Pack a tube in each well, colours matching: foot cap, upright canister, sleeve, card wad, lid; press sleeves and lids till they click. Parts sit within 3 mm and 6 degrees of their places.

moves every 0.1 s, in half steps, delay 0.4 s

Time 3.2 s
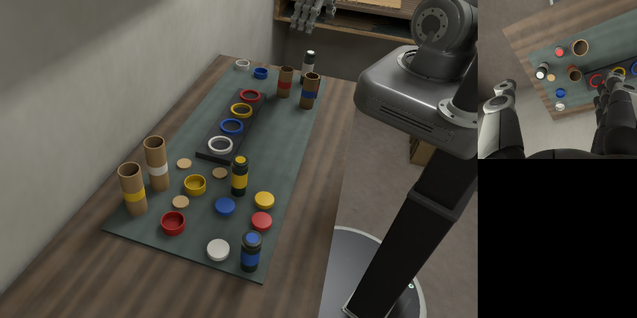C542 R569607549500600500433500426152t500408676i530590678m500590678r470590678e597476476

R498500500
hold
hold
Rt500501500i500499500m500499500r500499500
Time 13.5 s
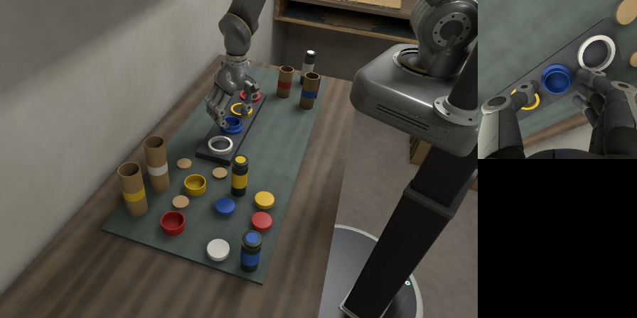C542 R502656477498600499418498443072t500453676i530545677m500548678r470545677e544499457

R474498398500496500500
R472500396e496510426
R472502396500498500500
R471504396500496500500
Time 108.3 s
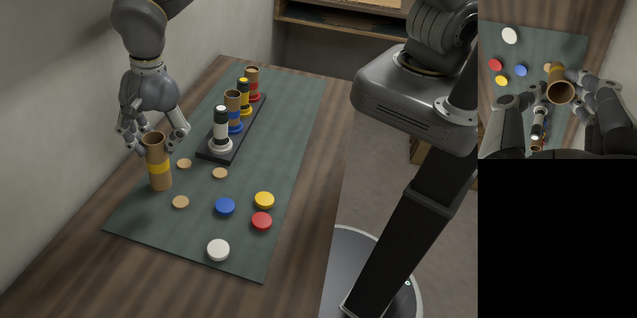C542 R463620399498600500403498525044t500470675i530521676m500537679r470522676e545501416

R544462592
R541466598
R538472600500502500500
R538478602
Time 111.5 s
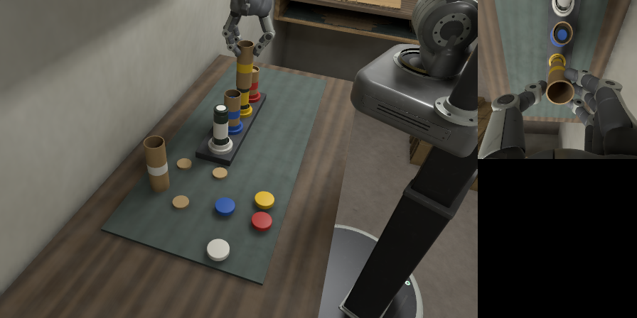C542 R511614502498600500404499527043t500470676i530520676m500537679r470521676e571478456

R506516499
R502510500
R494508501
R492504501
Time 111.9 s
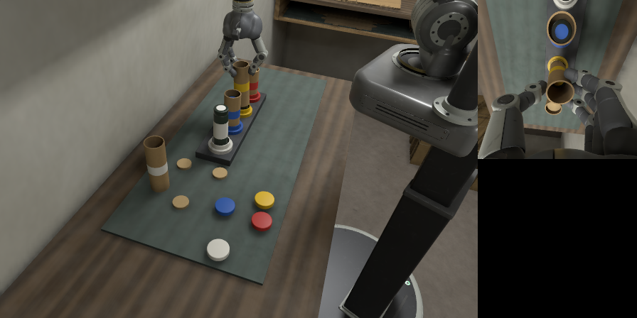C542 R509630502505600498404505527044t500470676i530520676m500537679r470521676e558487460

R496506501
R498510502
Ri500499500r500498500
R500500500
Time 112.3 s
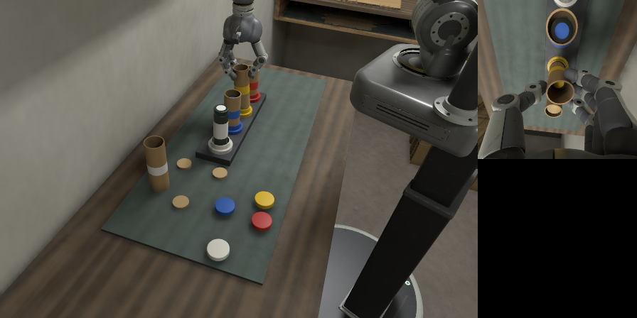C542 R509632502505600498404505527043t500470676i530520676m500537679r470521676e556489461

hold
hold
R513502496502500511500
R523506494505500519500
R519510495504500515500
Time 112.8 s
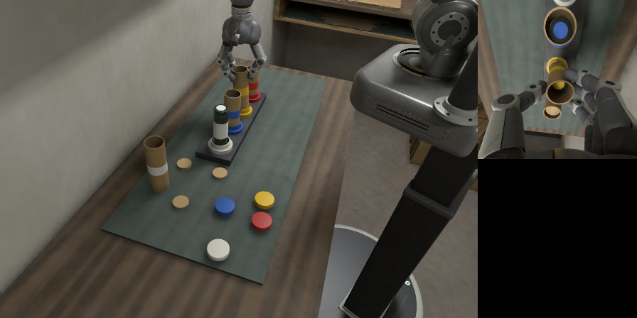C542 R509633502505600499404505527043t500470676i530520676m500537679r470521676e555490461

R507516497
R500524500
R500526500
R502522500e482514501
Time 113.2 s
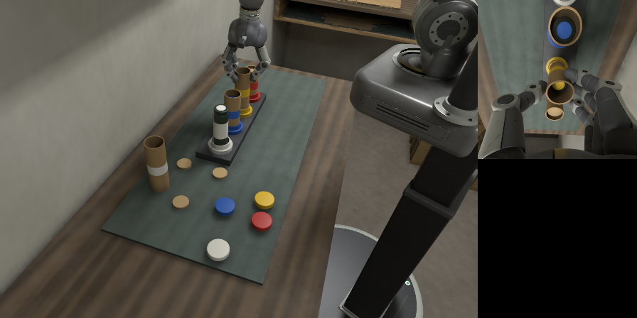C542 R511634501496600501404496527043t500470676i530520676m500537679r470521676e559487462

R502528500t500517494i500498499m500482496e479516503
R500528498e485514506
Re489512506
R500522500
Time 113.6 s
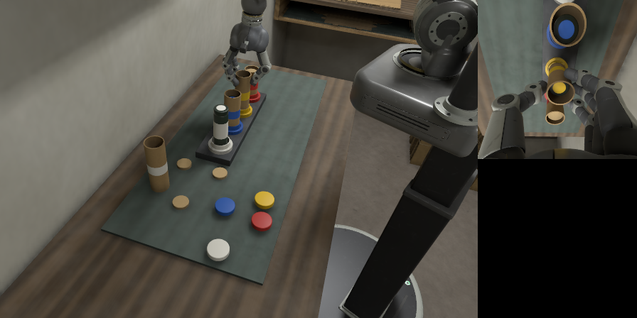C542 R512637501495600501404495527043t500471675i530520676m500537679r470521676e558488464

hold
R500520500t500512497i500498500m500485498
R500510500t500504499i500499500m500495500r500499500
R500500500t500499500i500501500m500501500r500501500
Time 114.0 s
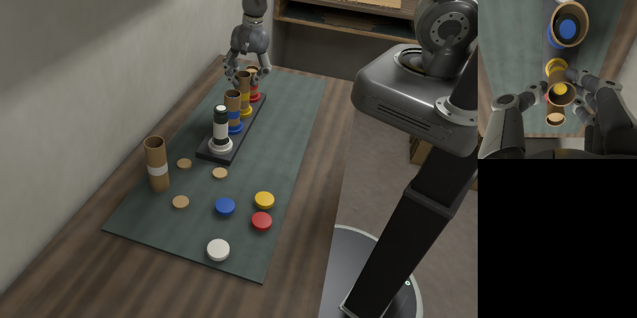C542 R512638501495600501404494527044t500472674i530521676m500539678r470522676e557488463

R500500500t500498500i500502500m500502500r500502500
R500500500t500497500i500504500m500503500r500504500
Rt500496500i500505500m500503500r500505500
R500498500t500486501i500521501m500511499r500520501
R500490500t500486501i500521501m500509499r500521501
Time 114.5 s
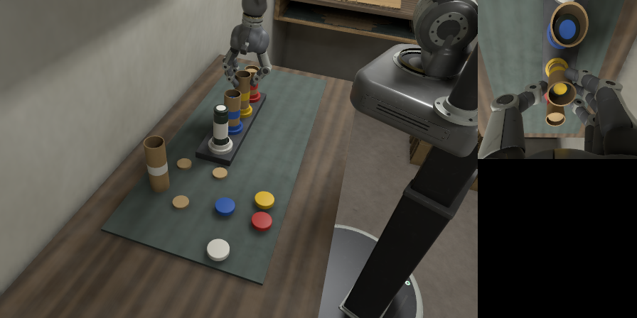C542 R512638501495600501404495527046t500471674i530521676m500540679r470522677e557488463

R500480500i500516501m500504499r500515501
R500476500t500494501i500506501m500497500
R498478498m500494500
R487480480
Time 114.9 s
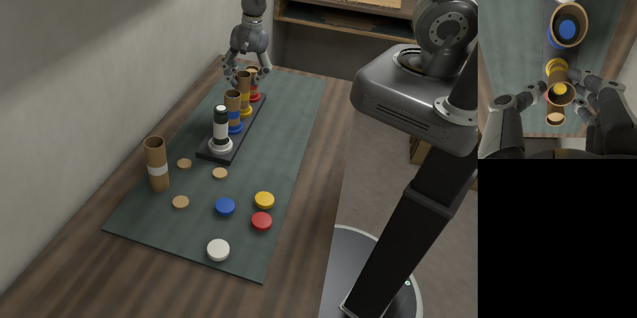C542 R512638501496600501404496527056t500466674i530528676m500545679r470529677e557488463

R472480461500500498500t500499500
R461482443
R453484429
R448484423
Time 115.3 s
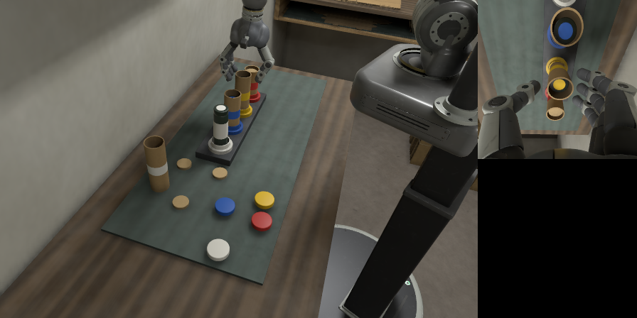C542 R511633501495600501404495527069t500455676i530544678m500547678r470544678e560486461

R445486416
R442490411498498498500
R440490411
R440492411
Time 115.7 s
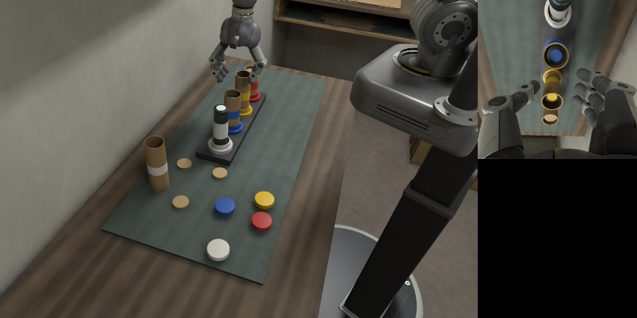C542 R503629489496600501404496527067t500454676i530544678m500545678r470544678e559485453

R440494409500500500500
R440496409
R440498411500500500500e476526451
R442500411498500500500
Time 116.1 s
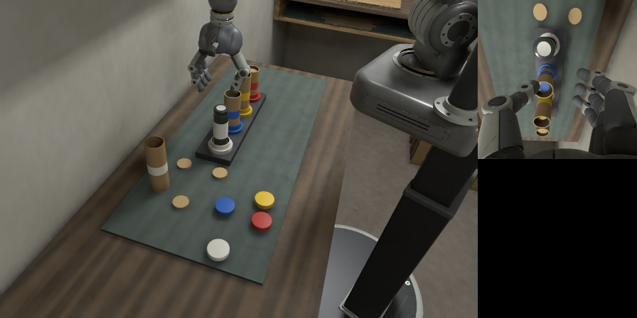C542 R490626470498600501404498527067t500454676i530544678m500545678r470544678e556486443

R442502409498500500500
R442504411
R443506414500500500500
R448508421
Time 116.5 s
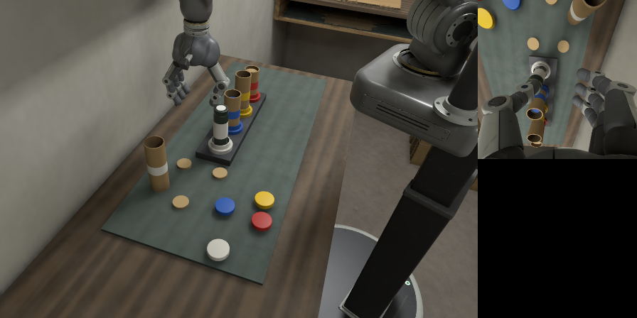C542 R477625450498600501404498527067t500454676i530544678m500544678r470544678e551491433

R453510427
R459512439498498500500
R469514452
R484518475
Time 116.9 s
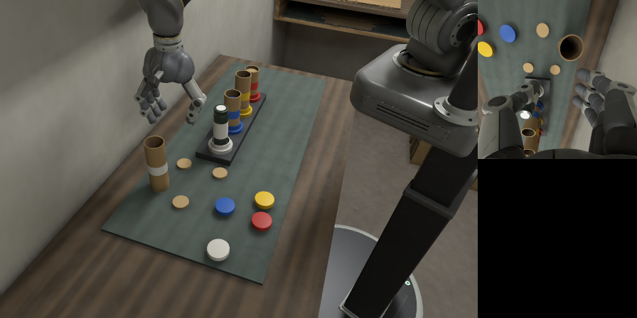C542 R464626430499600501404499527067t500454676i530544678m500544678r470544678e544499424

R495520493
R500512500
R502504502
hold
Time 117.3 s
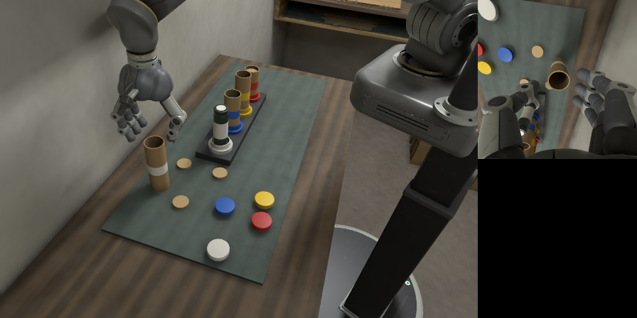C542 R455629416500600500404500527067t500454676i530544678m500544678r470544678e539508418

hold
R503502509t500504500i500496500m500496500r500496500
R505510517t500512500i500488500m500488500r500488500
R506528513m500488500
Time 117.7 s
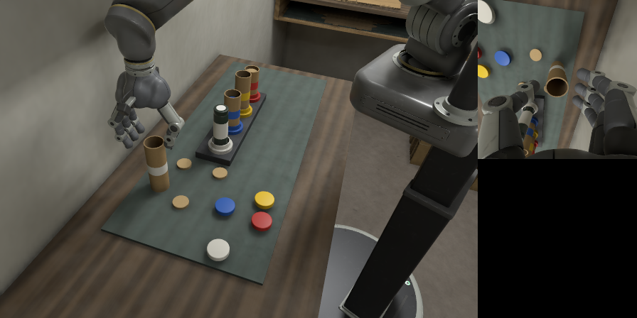C542 R454632415500600500404500526067t500454676i530544678m500544678r470544678e538510418

R503542505t500512500i500489500m500488500r500489500
R500538500t500503500i500499500m500498500r500499500
R500524500t500504499i500499500m500498499r500499500
Rt500506498i500499499m500496498r500499499
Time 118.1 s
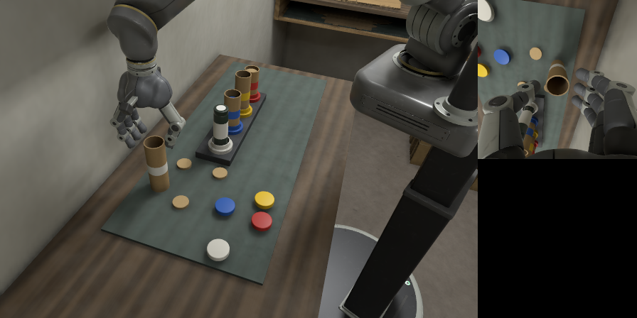C542 R455633417500600500404500526060t500457676i530540678m500541678r470540678e538509419

Rm500495499
Rt500507498i500497499m500493499r500497499
Rt500506499r500498500
Ri500498500
